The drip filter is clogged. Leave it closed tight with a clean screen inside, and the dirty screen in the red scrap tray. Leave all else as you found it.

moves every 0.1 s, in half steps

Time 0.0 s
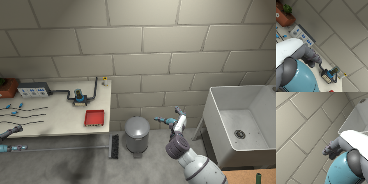C549 R543733409450540577586509550119t521486652i530630654m506630655e612745266 L349738375581524553556490418119t521513652i530370654m506370654e330827275

hold
R500498500 L500496500
R501490498e498480492 L501490498e497488494
R501480498e498460487 L501480498e495476488
R502472497e500450488 L500470496e496466486
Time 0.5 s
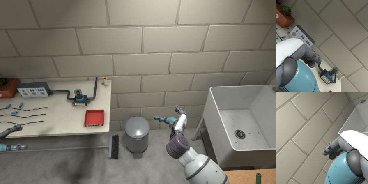C549 R543730409450540577586509550119t521486652i530630654m506630655e612741264 L350735375582524553556490418119t521513652i530370654m506370654e329825275

R501466498e502446492 L501464498e499458486
R502458501e503440495 L502458501e501452487
R502450501e504438497 L502450501e499446490
R500450500502500501500e504442497 L500450500e499446490
R498452499e505446498 L498452499502500501500e499448490
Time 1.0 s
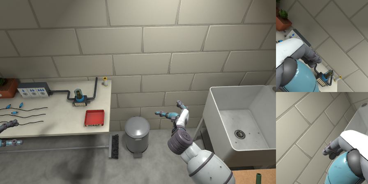C549 R543718409450539577586509550119t521486652i530630654m506630655e612725263 L350722375582524553556491418119t521513652i530370654m506370654e328811272

R500458500e504450500 L498458499e501454489
R500460500e504452500 L500460500e502456492
R500458500e503452502 L500458500e501454494
R500460500e505454503 L500460500e501456494
R500460500e505454503 L500458500e501454494
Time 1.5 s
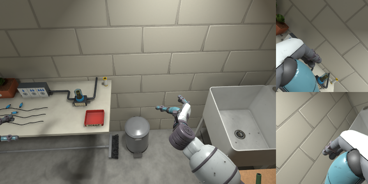C549 R543707409450539577586509550119t521486652i530630654m506630655e614712263 L350711375582524553556491418119t521513652i530370654m506370654e329799270

R500460500e505456503 L500460500e502456492
R500458500e505454503 L500458500e501454494
R500456500e503452502 L500456500e500452496
R500456500e503454502 L500456500e500452496
R500456500e503454504 L500456500e500452496
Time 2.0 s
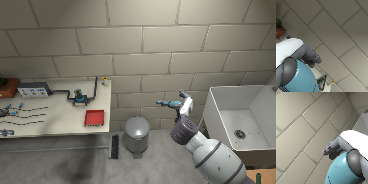C549 R543696409450539577586509550119t521486652i530630654m506630655e615700264 L350700375582524553556491418119t521513652i530370654m506370654e329787268

R500458500e503454504 L500458500e500454496
R500460500e503456502 L500460500e501456494
R500458500e505456503 L500458500e501456494
R500454500e505454503 L500454500e500452496
R500454500e503454502 L500454500e500450496
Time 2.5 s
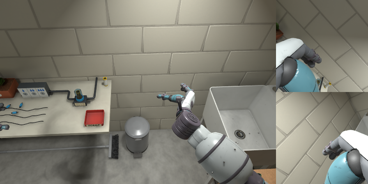C549 R543684409450539577586509551119t521486652i530630654m506630655e616688265 L350688375582524553556491418119t521513652i530370654m506370654e329775267

R500456500e505456503 L500458500e501454494
R500458500e505456503 L500458500e501454494
R500458500e505456503 L500456500e501452494
R500458500e505458503 L500458500e502452492
R500460500e507456504 L500458500e502454492
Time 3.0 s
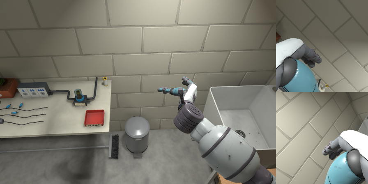C549 R543673409450539577586509551119t521486652i530630654m506630655e617676265 L350676375582524553556491418119t521513652i530370654m506370654e330762265

R500460500e507456504 L500460500e505454491
R500458500e509454505 L500460500e506452490
R500460500e509452505 L500462500e507452488
R500466500e510452508 L497468501e509456484
R499476502e511458509 L497478501e510464483
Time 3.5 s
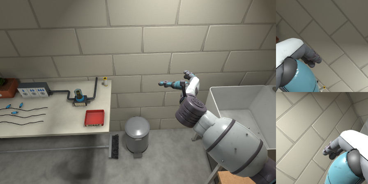C549 R543663409450539577586509550119t521486652i530630654m506630655e619664267 L350667375582524553556491417119t521513652i530370654m506370654e331750262

R498484503498500499500e505466507 L499488502e505476487
R498494503e500478504 L498502503498500499500e502492492
R496500503e497490501 L498504503
hold
hold
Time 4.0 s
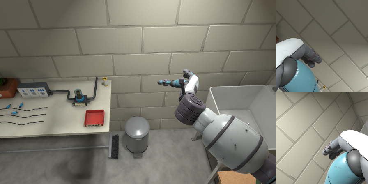C549 R542662409450540577586509550119t521486652i530630654m506630655e620659268 L349667375582524552556490418119t521513652i530370654m506370654e332747260

hold
hold
L500498500 B503500496
R500498500 B510500487
B520499474
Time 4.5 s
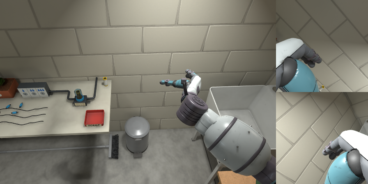C549 R546661408452540578587509548119t521486652i530630654m506630655e619659267 L352666379583524551554491416119t521514652i530370654m506370654e332747263

B530499461
B539498450
B547497440
B553496432
B557496426
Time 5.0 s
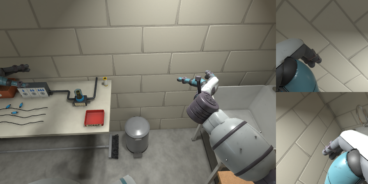C549 R569662410470540586595509529119t521486652i530630654m506630655e612659256 L373667422592524532535491407119t521514652i530370654m506370654e329747308

B560495423
B561495422
B559495423
B556495427
B552496433
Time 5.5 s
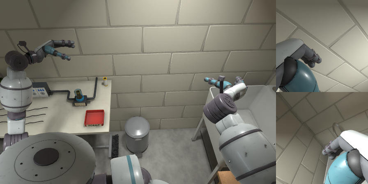C549 R600662404495540591600509502119t521486652i530630654m506630655e599659243 L415667469597524505508490401119t521514652i530370654m506370654e341747372

L503496495500498500500 B546497441
B538498450
B529499461
B520499474
B510500488
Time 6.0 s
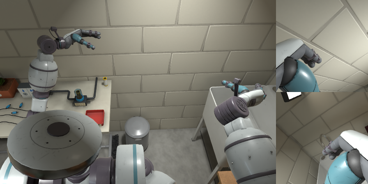C549 R615662397508540591599509487119t521486652i530630654m506630655e589659237 L442667489597524491494490401119t521514652i530370654m506370654e357747407

hold
hold
hold
hold
hold
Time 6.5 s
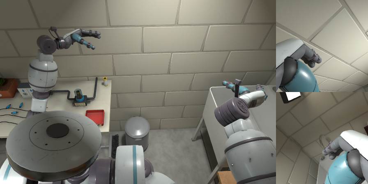C549 R615662396508540591599509487119t521486652i530630654m506630655e589659237 L442666488597524492494490401119t521514652i530370654m506370654e357747408

hold
hold
hold
L500508488503510504500t500499500i500501500m500501500
L501522482504524509500t500496501i500504501m500504500
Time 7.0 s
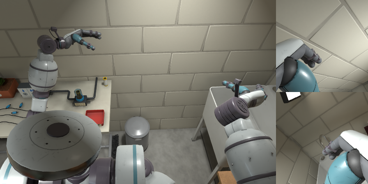C549 R615662396508540591599509487119t521486652i530630654m506630655e589659237 L442668487596526487489491401119t521513652i530372654m506370654e357747408

L503538474506538515500t500493501i500507501m500508500
L502544467506548517500t500491501i500509501m500510500
L500548463508554518500t500490500i500509500m500510500
L496548461510554519500t500490500i500509500m500510500
L492548461512554520500t500490500i500510500m500510500
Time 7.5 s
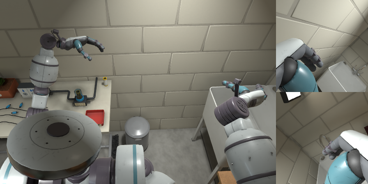C549 R615662396508540591599509487119t521486652i530630654m506630655e589659237 L441681476577542451449493414091t522498653i530386655m506386654e357744410

L486548463514556519500t500490500i500510500m500511500
L480548466516556516500t500495500i500503500m500505500
L476548469517554514500t500496500i500503500m500504500e485462510
L473548474517554514500t500497500m500501500e458444506
L466546474518554512500t500485500i500510500m500505500e448430508
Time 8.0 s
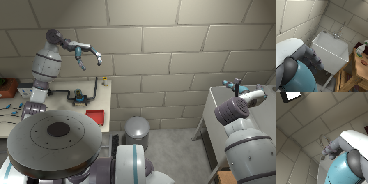C549 R615662396508540591599509487119t521486652i530630654m506630655e589659237 L434695466539559429415494448073t522488653i530395655m506395654e355735413

L463548480520554509500t500499500i500501500m500501500e453432506
L461546483521554507500i500499500e462430506
L460546489522554505500e469430506
L460546494521554503500e476430505
L458546497522552501500e481432505
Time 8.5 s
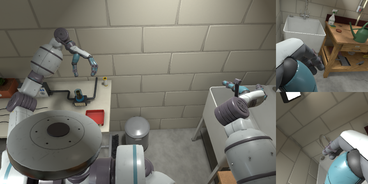C549 R615662396508540591599509487119t521486652i530630654m506630655e589659237 L422708463501574432400496494072t522488653i530396655m506396654e345718414

L457542499522552498500e485436506
L457544504522554498500e488434505
L459544507521554496500e489422503
L462540511520554493500e490410501
L463540514521552491500e494412499
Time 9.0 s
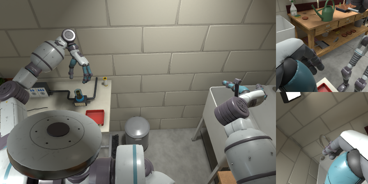C549 R615662396508540591599509487119t521486652i530630654m506630655e589659237 L410720465476585453409497542072t522488653i530396655m506396654e342698415

L463542516520552488500e502424501
L466538520518554487500e507432499
L468542521517554486500e513446505
L470540525516554484500e512456502
L472536526514554483500e512462502
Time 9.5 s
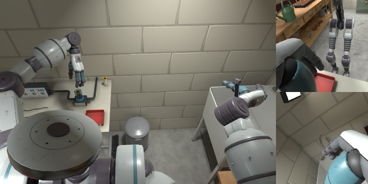C549 R615662396508540591599509487119t521486652i530630654m506630655e589659237 L401731472472594480439499579072t522488653i530396655m506396654e344683415

L473538524512554482500e511470501
L476538523509554480500e513480505
L479534525507554479500e512482502
L481538526506554481500e515488506
L481536526504554480500e511490504
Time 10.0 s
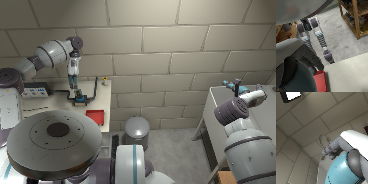C549 R615662396508540591599509487119t521486652i530630654m506630655e589659237 L395741479485599497484500599072t522488653i530396655m506396654e347677416

L484534525502554480500e513494505
L485532524502552480500e510500506
L488526518500542484500e509502505
L490518513500530488500e503502502
L496510507501516494500
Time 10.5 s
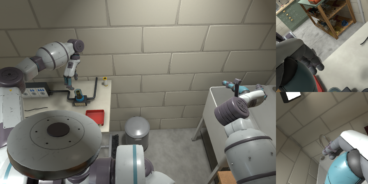C549 R615662396508540591599509487119t521486652i530630654m506630655e589659237 L392748484500600499521501598072t522488653i530396655m506396654e349677417

L501504503501506498500
hold
L500500500
L500502500t500498500i500501500m500502500
L500510500t500495500i500504500m500505500
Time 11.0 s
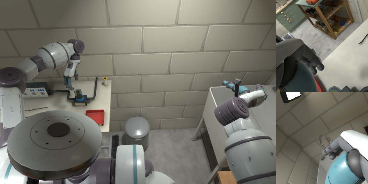C549 R615662396508540591599509487119t521486652i530630654m506630655e589659237 L393748484500600500522500597070t522487653i530396655m506397654e349677417

L502522501i500508500m500505500
L506536501t500495500i500504500m500505500
L508546502t500496500i500504500m500505500
L507552499t500496500i500503500m500504500e505522503
L506550501t499500500i500502500m500501500e507518504
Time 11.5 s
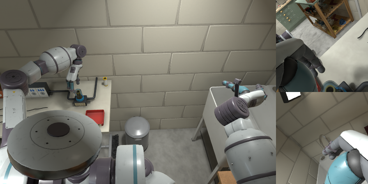C549 R615662396508540591599509487119t521486652i530630654m506630655e589659237 L394759485500600500522500597056t522480653i530404655m506404654e350683418

L504548500t500492499i500507499m500503499e507520504
L503550499t500499500i500501500m500501500e503526502
L502544501t500497500i500502500m500502500e503520502
L500544500t500502500i500498500m500499500
L500538500
